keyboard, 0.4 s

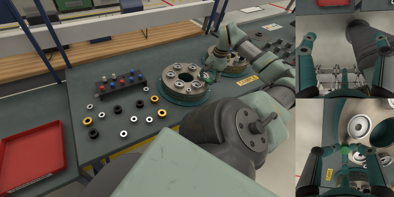R 317 489 553, 0 100 1, -21 -1 98, 23, tips 0 -20 146, 17 11 147, -15 10 147. L -343 227 18, 0 100 0, 60 0 80, 142, tips 0 82 147, 71 -41 147, -71 -41 147. Base. Head -53 49. Camera 591, 0 75 66, 100 0 0

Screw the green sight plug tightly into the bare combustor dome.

R> a1 f1 s1 q29 z7 thumb 0 -3 0 index 3 2 0 middle -5 2 0
